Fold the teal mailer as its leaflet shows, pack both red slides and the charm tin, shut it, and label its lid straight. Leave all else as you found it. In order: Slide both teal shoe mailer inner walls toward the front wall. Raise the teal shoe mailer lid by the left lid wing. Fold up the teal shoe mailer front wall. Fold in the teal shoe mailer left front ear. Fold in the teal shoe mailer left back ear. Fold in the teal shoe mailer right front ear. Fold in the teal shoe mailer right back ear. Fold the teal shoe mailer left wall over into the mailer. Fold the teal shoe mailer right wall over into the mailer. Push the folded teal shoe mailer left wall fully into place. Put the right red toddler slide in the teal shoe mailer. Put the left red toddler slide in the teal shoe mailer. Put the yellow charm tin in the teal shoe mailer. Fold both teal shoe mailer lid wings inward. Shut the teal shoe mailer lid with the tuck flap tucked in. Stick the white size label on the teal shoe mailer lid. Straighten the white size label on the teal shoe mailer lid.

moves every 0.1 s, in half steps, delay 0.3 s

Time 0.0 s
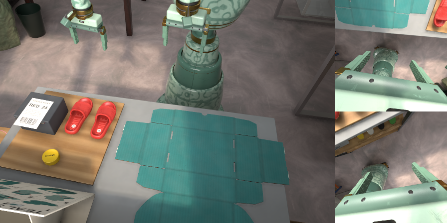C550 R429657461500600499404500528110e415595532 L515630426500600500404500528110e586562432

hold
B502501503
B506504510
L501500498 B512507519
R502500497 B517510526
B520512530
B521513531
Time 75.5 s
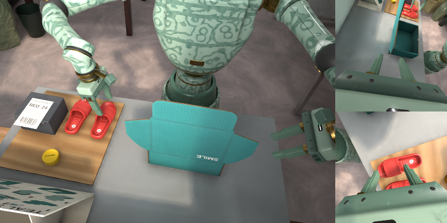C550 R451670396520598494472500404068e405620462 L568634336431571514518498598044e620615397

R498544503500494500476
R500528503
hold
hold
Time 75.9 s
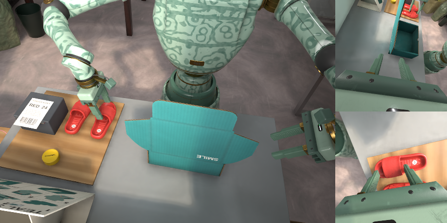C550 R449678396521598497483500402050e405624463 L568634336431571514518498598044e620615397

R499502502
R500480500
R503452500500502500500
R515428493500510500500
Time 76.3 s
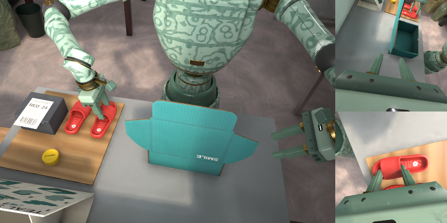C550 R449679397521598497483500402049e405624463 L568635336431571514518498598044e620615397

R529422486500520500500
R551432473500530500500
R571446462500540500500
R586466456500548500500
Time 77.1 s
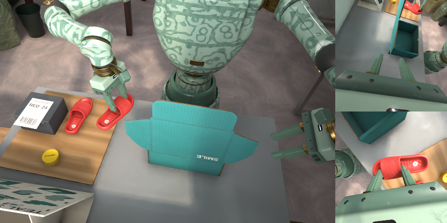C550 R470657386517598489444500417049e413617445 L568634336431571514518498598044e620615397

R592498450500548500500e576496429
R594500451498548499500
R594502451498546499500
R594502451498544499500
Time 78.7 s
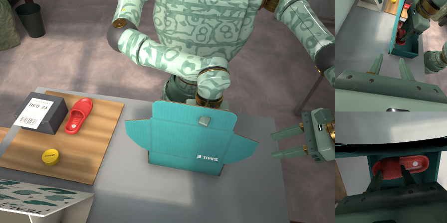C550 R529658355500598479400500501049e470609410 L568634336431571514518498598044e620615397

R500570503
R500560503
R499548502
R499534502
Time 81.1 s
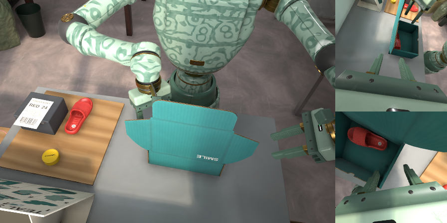C550 R488660374512598483418500443067e426617429 L568634336431571514518498598044e620615397

R395496548502458501500
R395498548502458501500
R395498548502458501500
R397496547500460500500
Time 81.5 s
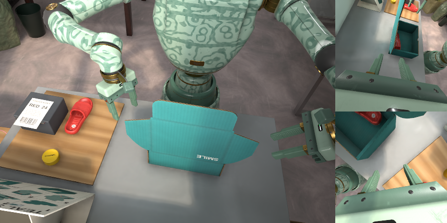C550 R465659384517598487440500420067e411617447 L568634336431571514518498598044e620615397

R400500547500462500500
R404518545500466500500
R413536539502474501500
R436546528502486501500
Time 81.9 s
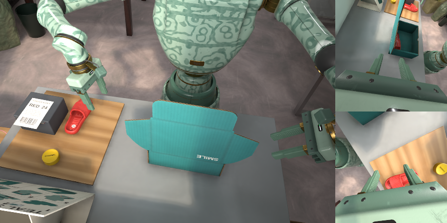C550 R442659394520598493467500405067e403615464 L568634336431571514518498598044e620615397

R463546518
R484528508
hold
hold
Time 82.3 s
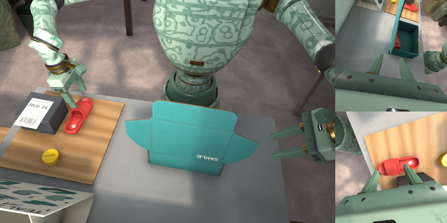C550 R428668400521598496480500402067e401615474 L568634336431571514518498598044e620615397

hold
hold
R502522501500496500500
R503546502500492500500
R502548501
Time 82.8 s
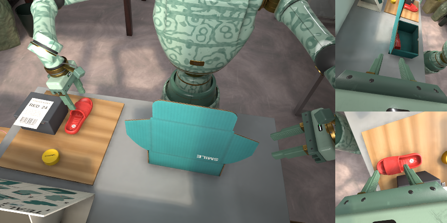C550 R427669400521598496479500402067e401615474 L568634336431571514518498598044e620615397

R499538502500498500478
R500520503
hold
hold
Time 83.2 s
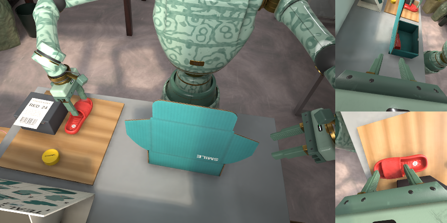C550 R428679400521598497483500401050e401618473 L568634336431571514518498598044e620615397

R502500501500500500495
R502476501
R507446500500502500500
R521424495500512500500
R540418489500524500500
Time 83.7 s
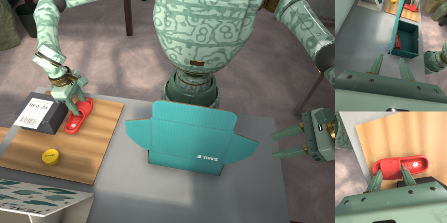C550 R428679401521598497483500401049e401617473 L568635336431571514518498598044e620615397

R567432482500538500500
R589452475500548500500
R600472473500552500500
R606488472500554500500
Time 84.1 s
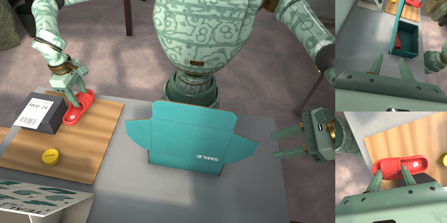C550 R434663399520598493470500405049e401614470 L568634336431571514518498598044e620615397

R607494471500556500500
R606494472500556500500
R606496472498554499500
R606498472498554499500
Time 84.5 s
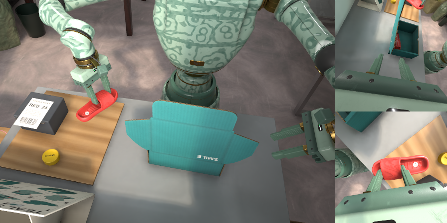C550 R457658393515598487435500424049e407616455 L568634336431571514518498598044e620615397

R606498472500552500500
R606498472500550500500
R607500473498550499500
R605500474498548499500
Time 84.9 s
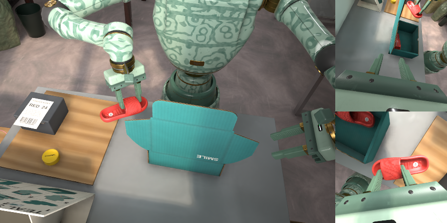C550 R480657386508598481410499456049e419614435 L568634336431571514518498598044e620615397

R606500475498548499500
R606502475498546499500e605482442
R605502474498546499500e610484453
R601500476500544497500e610482463
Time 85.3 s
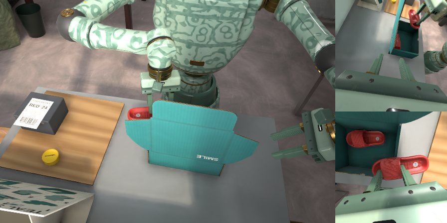C550 R504657380501598480400499492049e440609418 L568634336431571514518498598044e620615397

R583500480500536497500e592486477
R561500487498528499500e571492487
R532500493498516499500e536496494
hold
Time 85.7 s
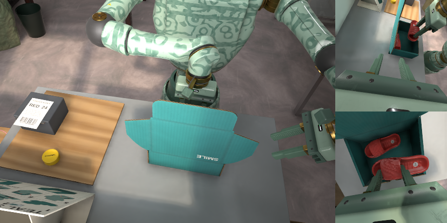C550 R527658375494598480403499526049e464605410 L568635336431571514518498598044e620615397

hold
R499498502
R500502500
R500526497500498500500
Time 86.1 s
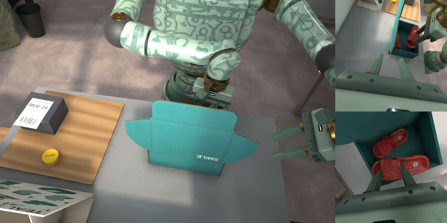C550 R533658373492598480406500535049e468604409 L568635336431571514518498598044e620615397

R498554496500494500500
R498568496
R498570499
R502560501
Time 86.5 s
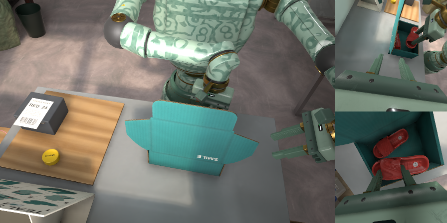C550 R532662373493598480406500534049e468609409 L568634336431571514518498598044e620615397

R500550503
R499534502
R500522500500500500514
hold
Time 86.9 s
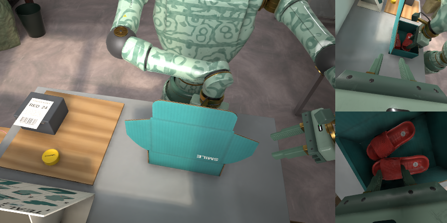C550 R532677372493598480406500533049e469618411 L568634336431571514518498598044e620615397

R500506503
hold
R499494502
R500466500
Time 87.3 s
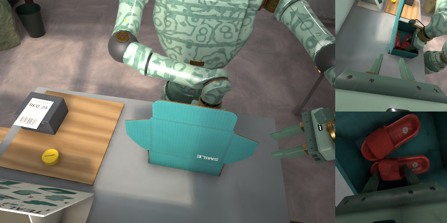C550 R532681372493598480405500533063e470620411 L568634336431571514518498598044e620615397

R500436500
R498418503
R491414506500500500507
R462438505501498498500
